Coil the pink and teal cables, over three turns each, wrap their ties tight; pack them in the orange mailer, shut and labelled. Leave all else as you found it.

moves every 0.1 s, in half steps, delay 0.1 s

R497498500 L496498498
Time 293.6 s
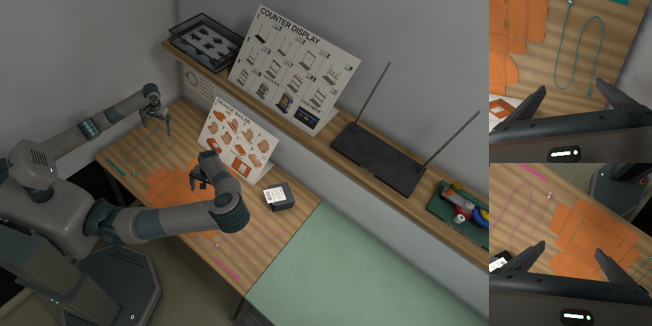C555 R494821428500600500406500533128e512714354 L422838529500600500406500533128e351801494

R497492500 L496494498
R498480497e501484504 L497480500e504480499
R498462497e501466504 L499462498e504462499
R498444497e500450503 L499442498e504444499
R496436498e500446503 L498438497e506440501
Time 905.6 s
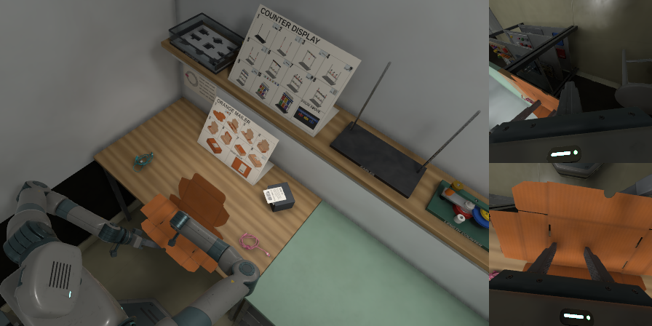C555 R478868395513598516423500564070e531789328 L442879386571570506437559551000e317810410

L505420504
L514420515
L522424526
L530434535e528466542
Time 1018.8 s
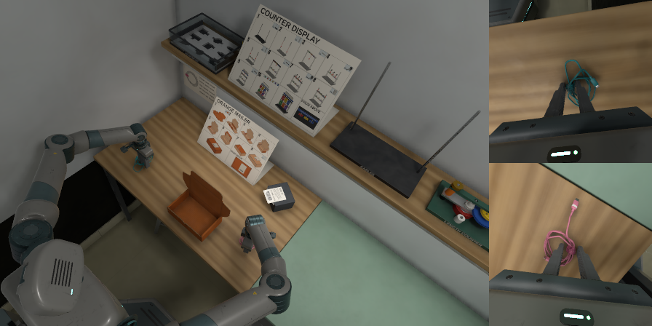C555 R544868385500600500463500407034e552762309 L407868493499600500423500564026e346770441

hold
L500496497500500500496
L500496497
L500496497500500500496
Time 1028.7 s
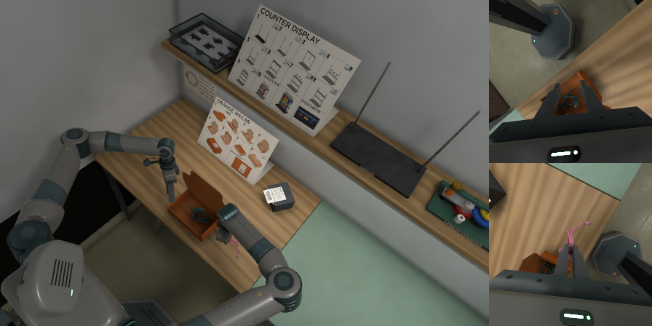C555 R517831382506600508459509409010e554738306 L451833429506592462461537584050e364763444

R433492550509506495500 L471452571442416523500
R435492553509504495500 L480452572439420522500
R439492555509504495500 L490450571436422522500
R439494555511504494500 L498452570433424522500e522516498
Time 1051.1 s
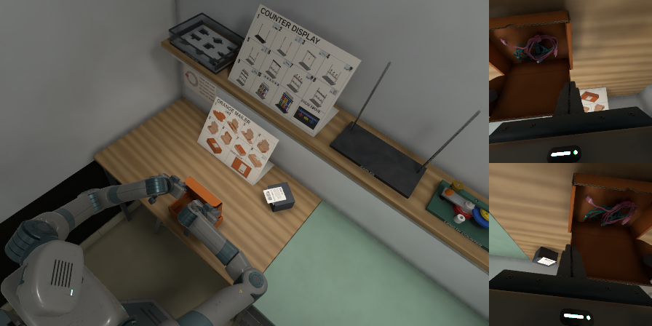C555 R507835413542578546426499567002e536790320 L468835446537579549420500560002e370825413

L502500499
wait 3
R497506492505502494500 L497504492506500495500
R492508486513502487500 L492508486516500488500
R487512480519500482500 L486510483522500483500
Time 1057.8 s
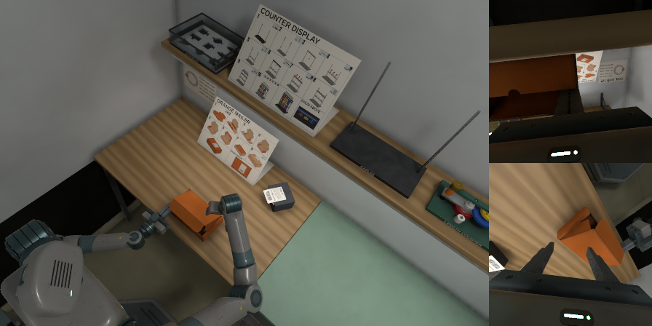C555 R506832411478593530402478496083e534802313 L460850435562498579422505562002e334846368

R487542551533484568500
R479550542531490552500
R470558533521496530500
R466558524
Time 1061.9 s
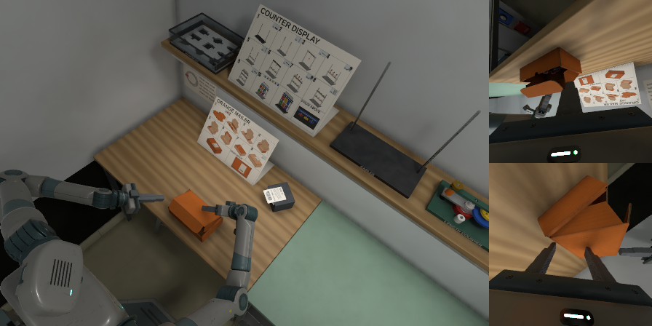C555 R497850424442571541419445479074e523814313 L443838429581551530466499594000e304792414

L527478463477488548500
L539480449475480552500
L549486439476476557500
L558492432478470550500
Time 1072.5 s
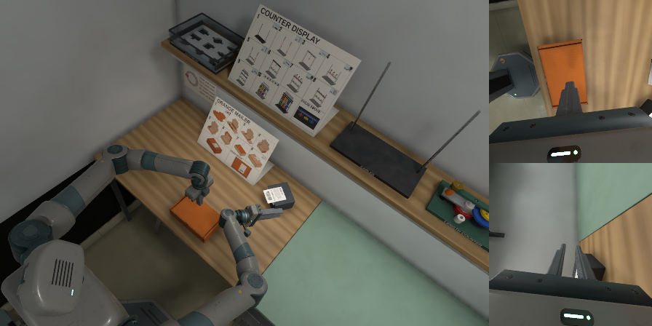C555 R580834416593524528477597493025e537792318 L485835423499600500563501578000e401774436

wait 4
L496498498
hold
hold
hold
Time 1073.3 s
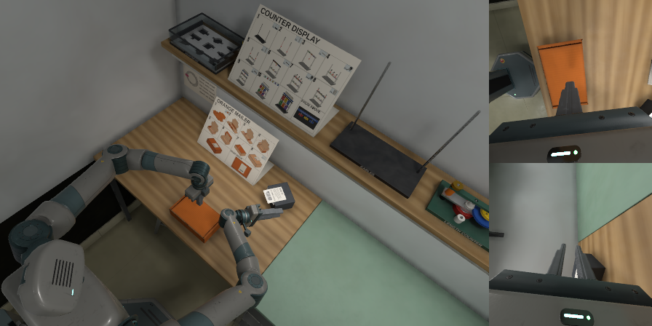C555 R580834416593524528477597493025e537792318 L485835423500600500563501578000e401774436

B500501500
B500509500
B500523500
B500538500
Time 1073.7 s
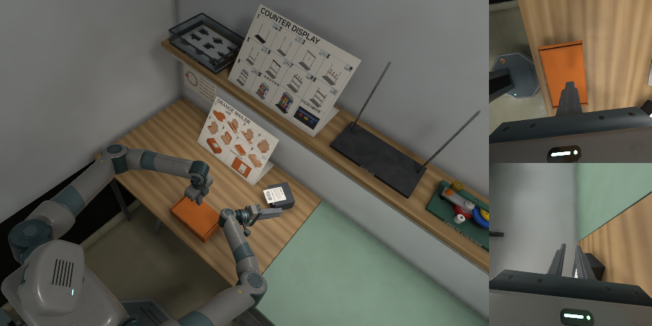C555 R579834417593524528477597493025e536792319 L484835424499600500563501578000e400774436

B500550501
B499557502
B499557501
B500551500
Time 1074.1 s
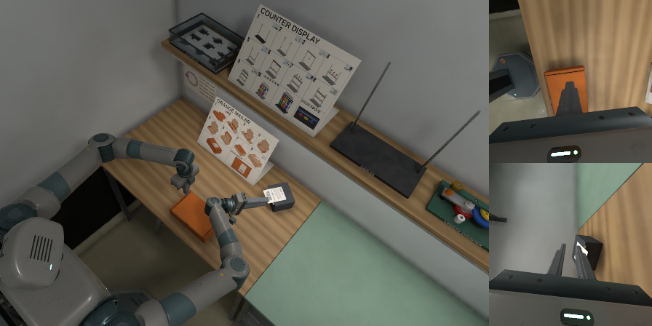C555 R561834432593524528477597492025e521792332 L466835439500600500563501578000e385774449

B500539500
B500524501
hold
hold
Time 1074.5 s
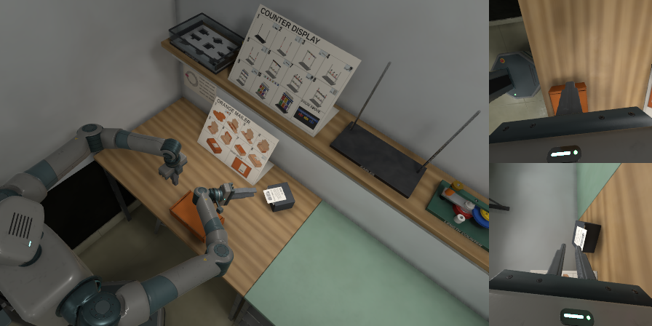C555 R549834442593524528477597492025e508792343 L454835448500600499563501578000e372774460

hold
hold
hold
hold
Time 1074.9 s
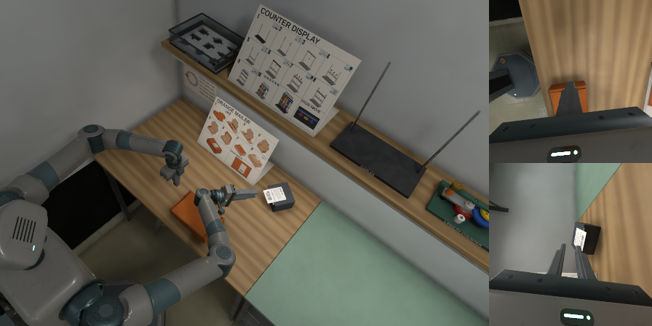C555 R551834440593524528477597493025e508792343 L456835447499600500563501578000e372774460

hold
hold
hold
R512518499
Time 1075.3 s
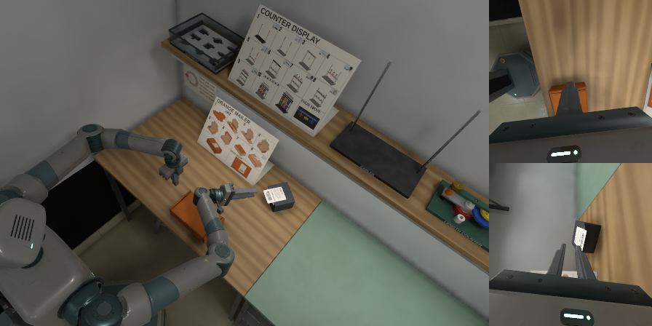C555 R550834441593524528477597493025e507792343 L455835447500600500563501578000e371774460

R523540500
R534556501500502500500
R538558503
R542554508
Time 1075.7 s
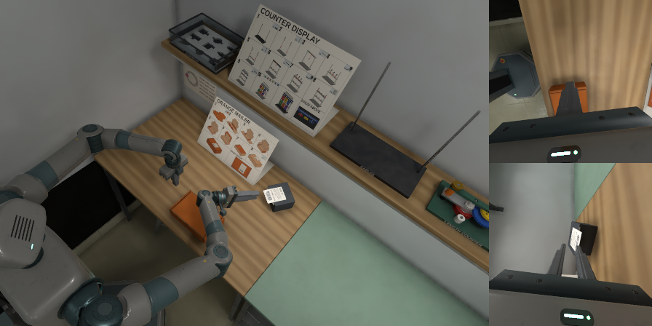C555 R554841441593524527477597493025e506794343 L455835447500600500563501578000e371774460

R542550508
R531532507
hold
R502502499
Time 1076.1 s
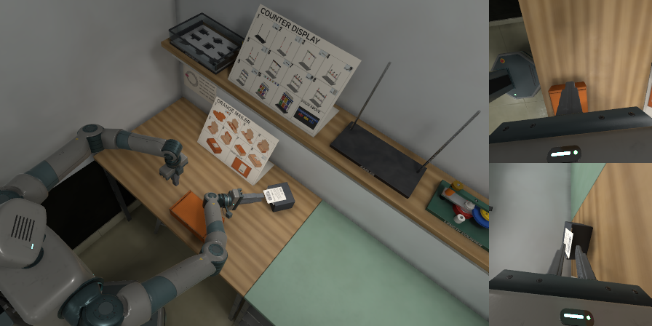C555 R561849443593524527477597493025e501798346 L455835447499600500563501578000e371774460

hold
hold
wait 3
R497498500
hold
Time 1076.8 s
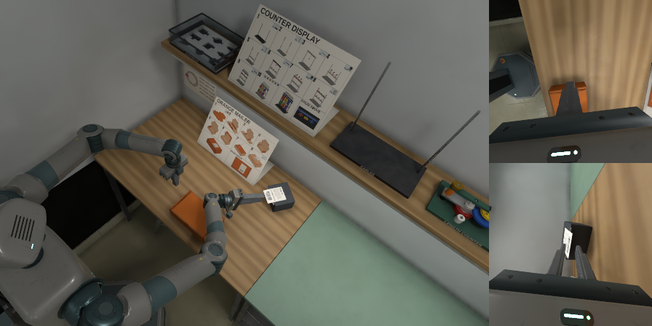C555 R561849443593524527477597493025e501798346 L455835447500600500563501578000e371774460

hold
hold
R513498500
R526498505
R533500507
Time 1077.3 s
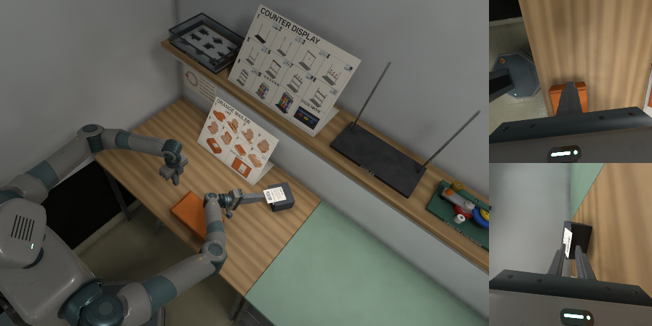C555 R561850443593524527477597493025e501798346 L455835447500600500563501578000e371774460

R531502507
R524502504
R517500502
R508498501
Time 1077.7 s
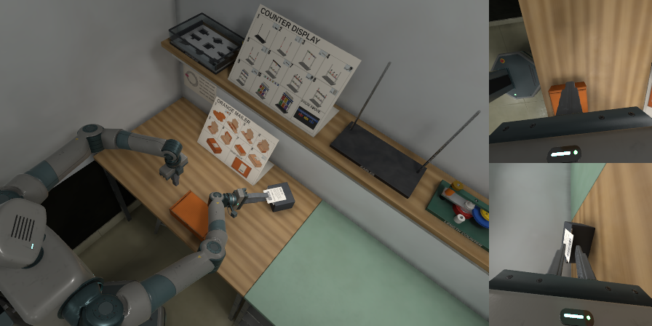C555 R567850445593524527477597493025e499798349 L455835447499600500563501578000e371774460

hold
hold
hold
R499498498502500499494
hold
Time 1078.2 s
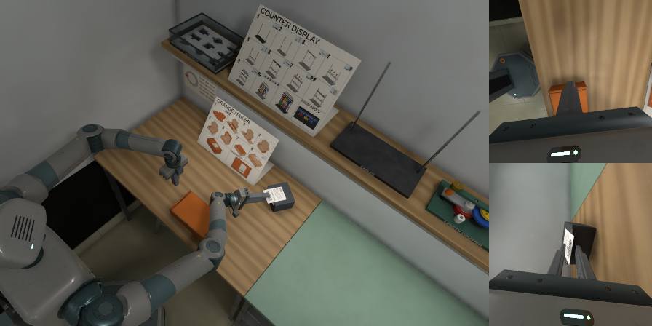C555 R568851445593524527477597493025e499798349 L455835447500600500563501578000e371774460

hold
R498496497500500500494
hold
R499496496500500500496
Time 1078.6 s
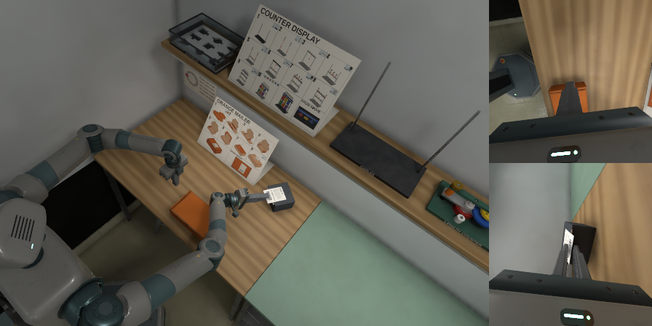C555 R568851445593524527477597493013e498798349 L455835447500600500563501578000e371774460

hold
R499498498500500500497
R499498498
R499502498501500502497
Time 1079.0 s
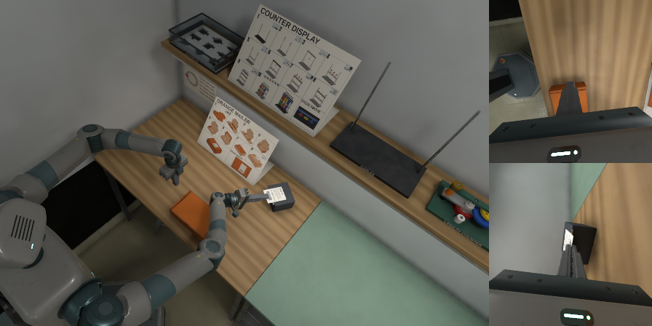C555 R568850445593523527478597493002e499798349 L455835447500600500563501578000e371774460

hold
hold
hold
R498508497498500504500
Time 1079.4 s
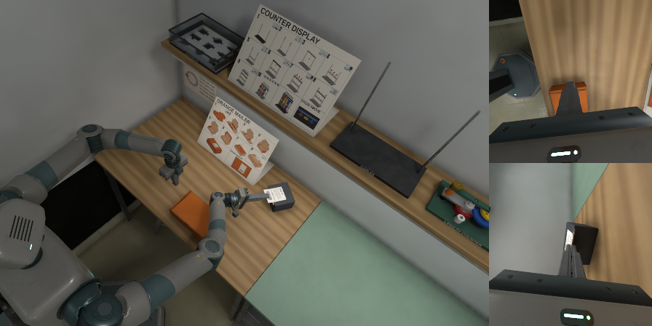C555 R568849445594522527479598494000e498798349 L455835447500600500563500578000e372774460

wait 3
R493496498
R489482496e513482497
R479458493
R469434489
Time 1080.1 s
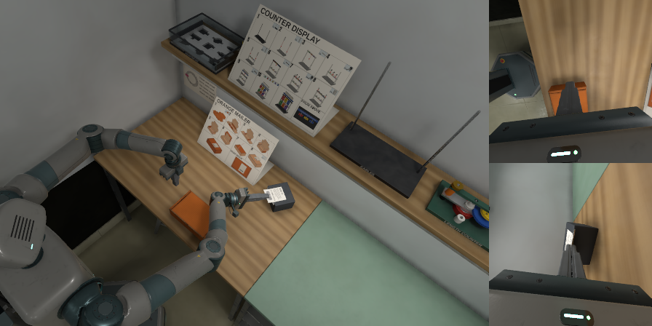C555 R568849445593523527478597494000e499797349 L455835447499600500563501578000e371774460

R455414482
R447408481
R459430486
R478464492
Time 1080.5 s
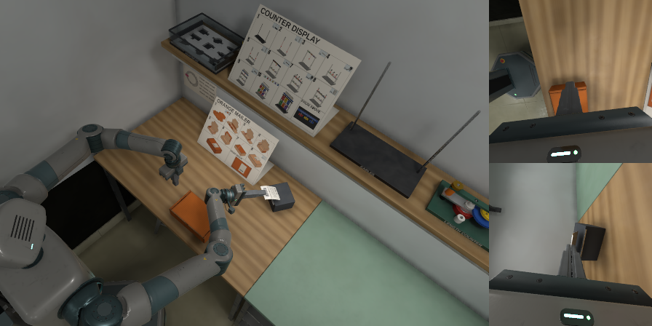C555 R561836443593524527477597493000e507791344 L455835447500600500563500578000e371774460

hold
hold
hold
R455490482502490499500
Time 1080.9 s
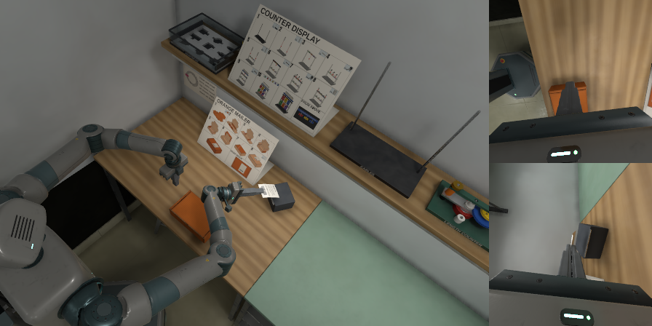C555 R559832442593524527477597493000e508790343 L455835447499600500563501578000e371774460

R412484465502482499500e530502457
R378484451500474497500e536506442
R370486447502474496500e528508448
R369492445502474496500e520514454
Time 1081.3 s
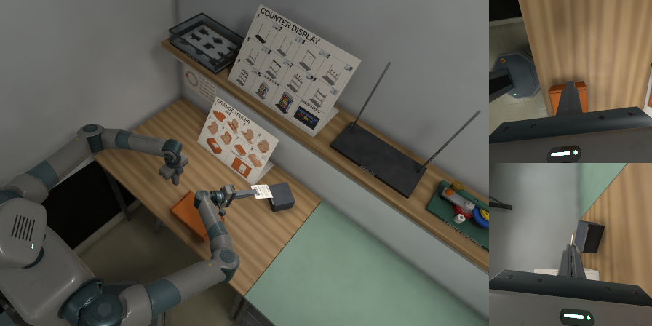C555 R547830438591523535478597492000e513790337 L455835447499600500563501578000e371774460

R369494445502474496500e513516462
R369498445502472496500e510518464
R369502442502472496500e505520468
R368510441502470496500e501526472
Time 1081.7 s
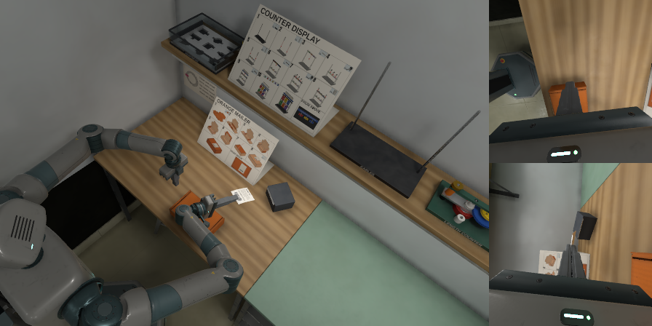C555 R525829429584521550482598490000e516792329 L455835447499600500563501578000e371774460

R368518441502470496500e496530475
R370526441502470496500e490536477
R372532443503470498500e485540481
R375540440503470498500e481544482
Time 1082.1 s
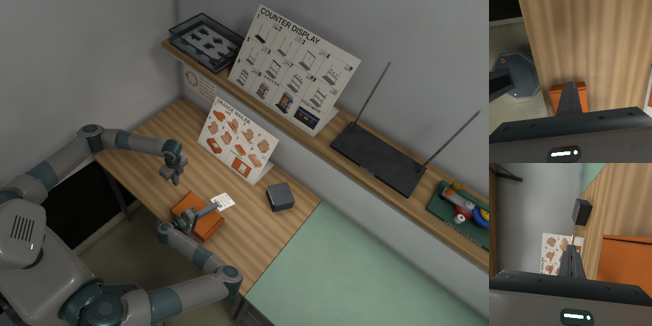C555 R503832420574519564486598488000e516797324 L455835447499600500563501578000e371774460

R382544443502472499500e476556473
R417550458502480499500e473562465
R457554478e475552468
R487540493e485530481
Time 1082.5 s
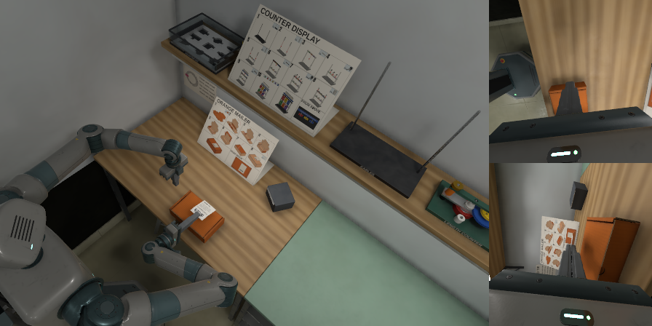C555 R483839410563518576488598487000e512806320 L455835447499600500563501578000e372774460

hold
hold
R499500498
hold
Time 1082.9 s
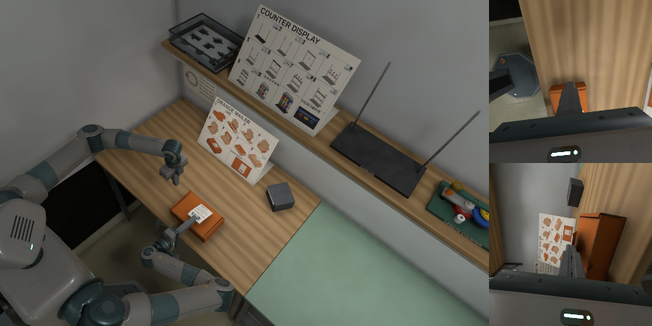C555 R481844410562517576489599487000e510810317 L455835447499600500563501578000e372774460

R499500498 L505498494
R499506498 L536500472
R499514498 L571506445
R499520498 L598512424
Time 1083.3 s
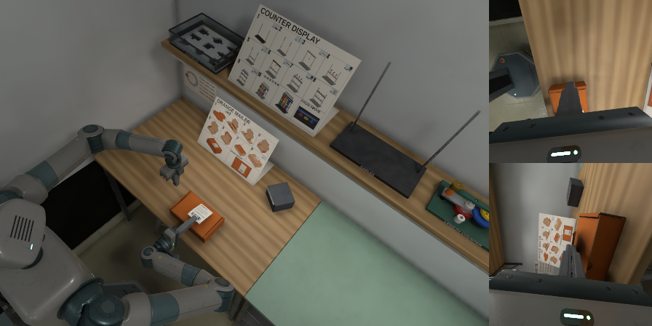C555 R481845410562517576489599487000e510810317 L457835446500600500563501578000e373774459

R499522496 L608520418
R498522494 L607528416
R496518495 L604536419502502499500
R495512496 L596552425
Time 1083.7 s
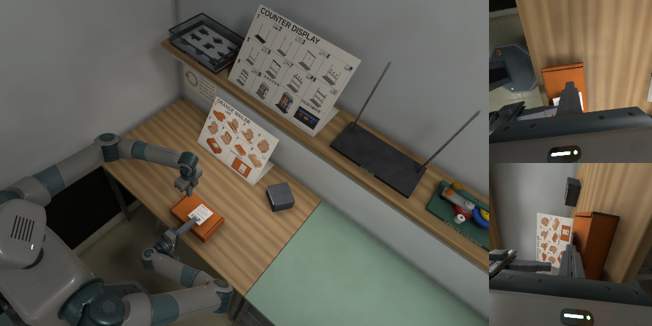C555 R481849409562517576489599487000e508812316 L474839433499600499563501578000e392776450

L585564434
L556564454
L526552478
L505536496e506514488
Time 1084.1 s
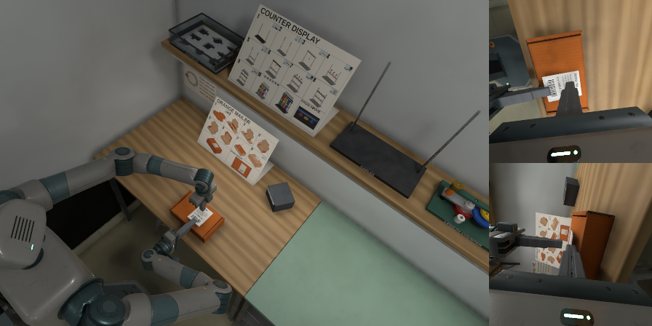C555 R481851409562517577489599487000e508813316 L489849421499600500563501577000e406781437

L497526500e499510496
L496516501e500504497
hold
hold
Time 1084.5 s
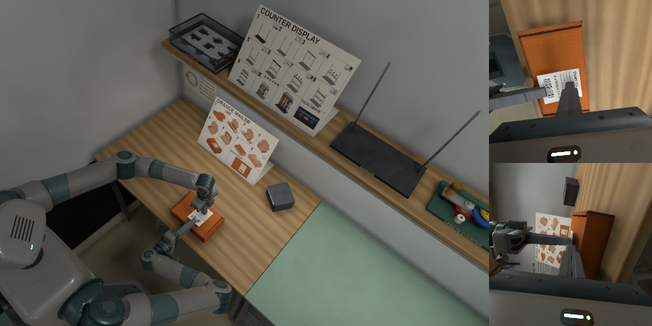C555 R481851409562517576489599487000e508813316 L490854420499600500563500577000e407782435

hold
R499494498500500500512
R499488498
hold
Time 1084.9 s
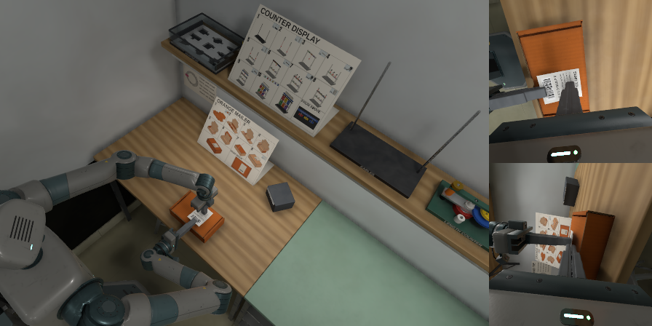C555 R481851409562517577489598487009e508813316 L490854420500600500563500577000e407782435

hold
hold
hold
hold
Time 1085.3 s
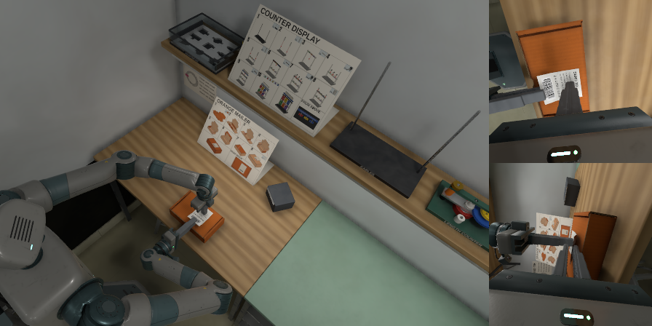C555 R481849409562517577489598487012e508813316 L490854420500600500563500577000e407782435

hold
hold
hold
R497498502
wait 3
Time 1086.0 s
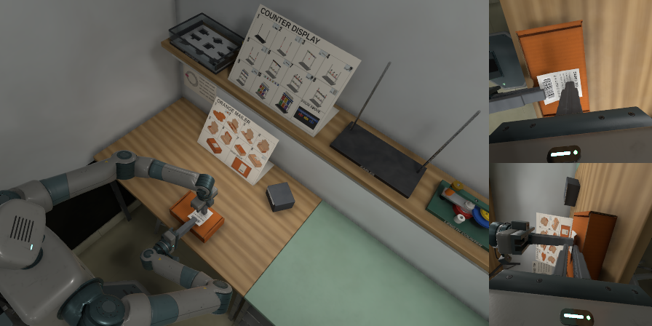C555 R481849409562517577489598487012e508813316 L490854420500600500563500577000e407782435

R488498484
R474498470e489522483
R458496449e478544459
R449492438e468560439
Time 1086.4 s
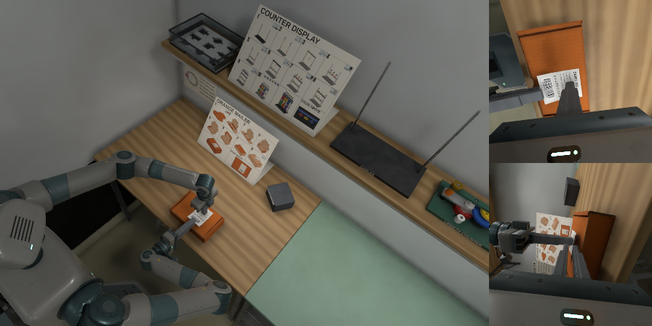C555 R479849407562518576489598487012e507814315 L490854420500600500564500577000e407782435

R443486430e459568425
R446478433e457564425
R462480454e468544446
hold
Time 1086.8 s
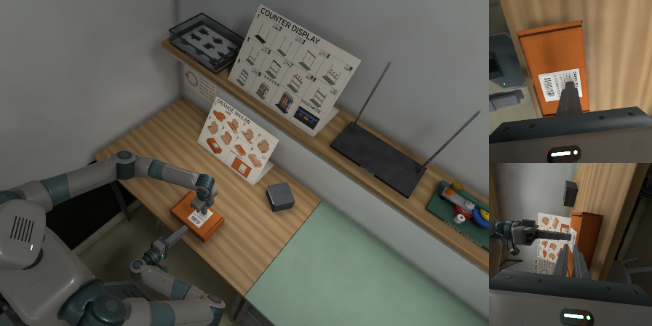C555 R470848396562518576488598486012e501825304 L490854420500600500564500577000e407783435

hold
hold
hold
L496502498500500500512
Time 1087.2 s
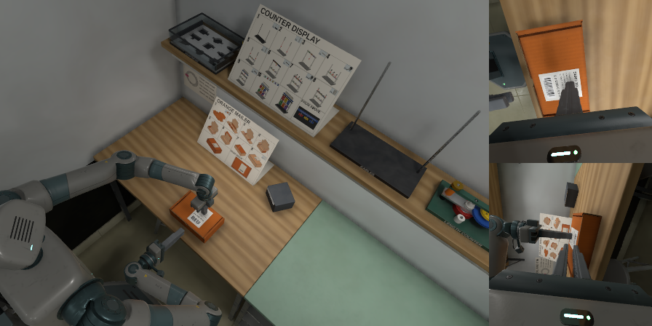C555 R468846394562517576489598487012e499827300 L490854420500600500564500577000e407783435

L492502493502500499500
R499498498 L487504487503500498526
L482504481505500496500
L481504479505500496518
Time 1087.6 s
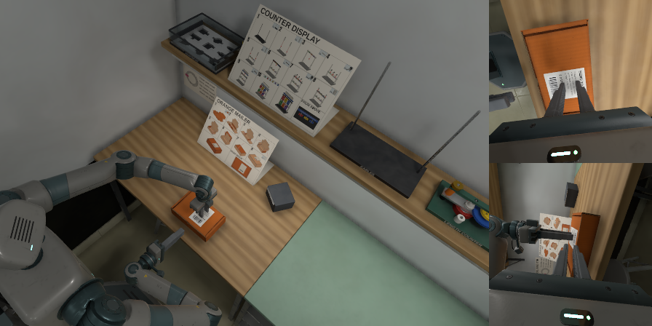C555 R468846393562517576489598487012e499827300 L490854419501600502563498577026e406783436

L481504479
L485504484500500500518
hold
L492506496500500500515
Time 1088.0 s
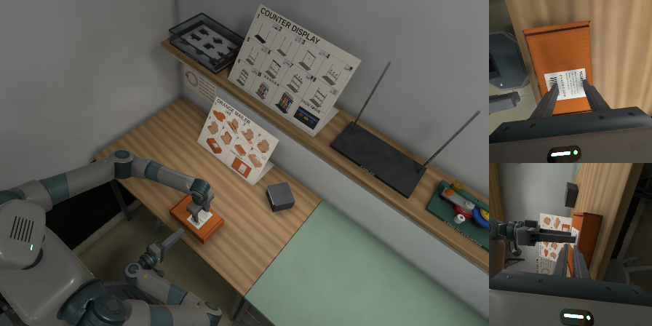C555 R468846393562517576489598487012e499827300 L487854416502600503563496577062e404784437

hold
L494504499
hold
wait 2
L494496499
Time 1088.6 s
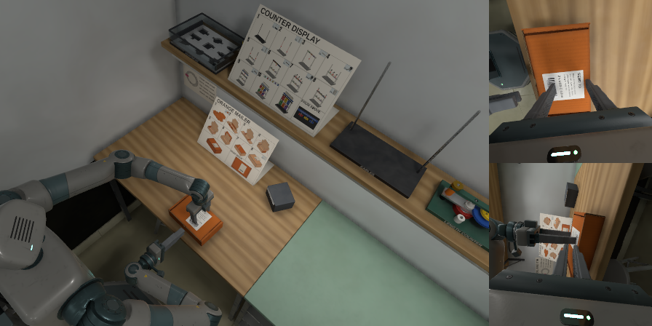C555 R468846393562517576489598487012e499827300 L487854416502600503563496577076e404785437

L493490498
L488488491
L485492484
L486504485
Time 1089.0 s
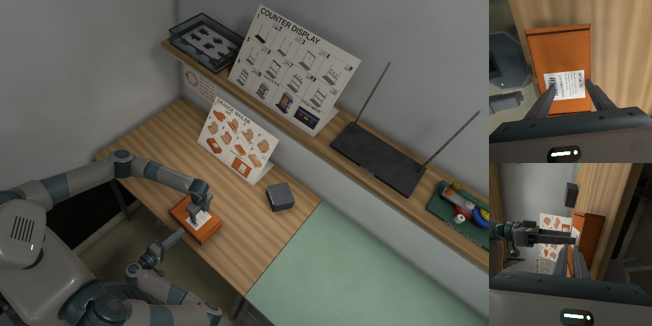C555 R468846393562517576489598487012e499827300 L486853415502600503563496577077e403784438

L490514490
hold
hold
L497506500
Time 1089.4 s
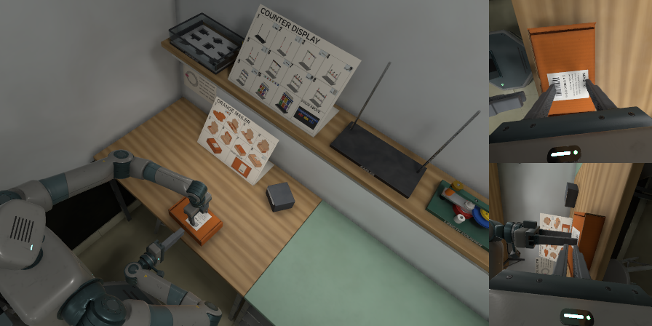C555 R468846393562517576489599487012e499827300 L485854414503600503563496577076e402785438

hold
hold
R504492495498500501500e503500490 L497486500
R509486488497500502508e507498477 L494464502502500499523
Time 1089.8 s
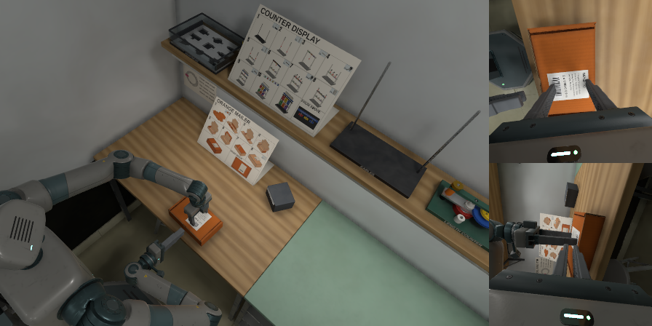C555 R468846393562517576489598487012e499827300 L485854414502600503563497577076e402786438

R515480483495500504500e510496467 L474432515500498500500
R515476481497500502515e511494466 L451410531497498502500
R516476482496500501500 L427406547
R515476483497500502515 L416412555495500504500
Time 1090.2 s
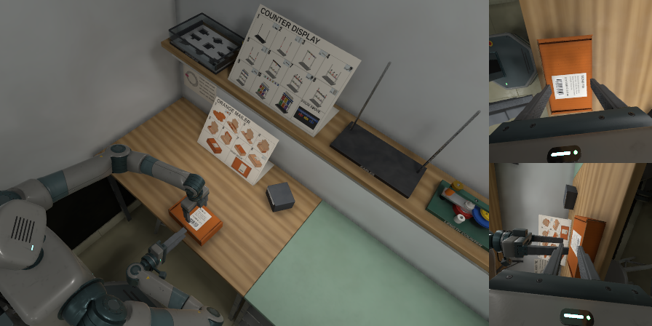C555 R471843391562520576487598484035e500827295 L480843417502600502563497578100e400781442

R518478484495500504500 L408420561
R516478482495500504520 L404430565
R518478481 L399438569500500503500
R516478482497500502510 L397446570e402464553
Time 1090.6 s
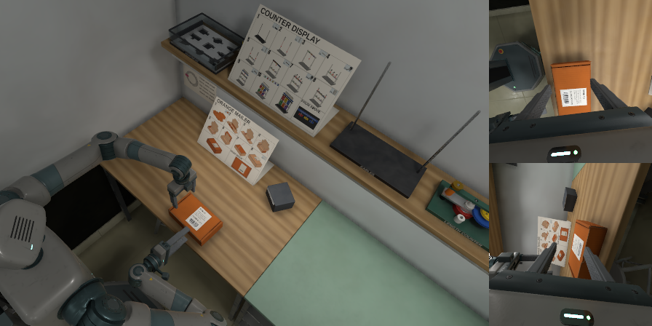C555 R474840388561524575485597482070e503824292 L465830428501600501563499578100e387775453

R516478482495500504500 L393456571e395446554
R516478485 L398464567e397446547
R510484487 L426478548
R505492494 L463488524
